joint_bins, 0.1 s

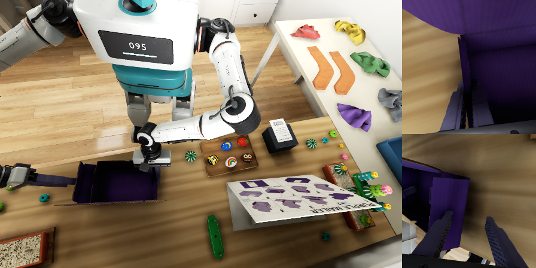R joints 65 55 -74 70 119 -77 0, 501 -260 71, -7 64 -76, 8 -76 -65, 60. L joints 98 13 -125 108 -120 63 -66, 467 55 31, 42 4 -91, 10 -99 0, 10. Torso joints 317. Base. Camera 589 163 819, -41 8 -91, -5 99 11

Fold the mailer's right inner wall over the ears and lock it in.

126 127 130 130 130 130 130 119 128 128 128 128 128 128 128 19 128 128 128 128
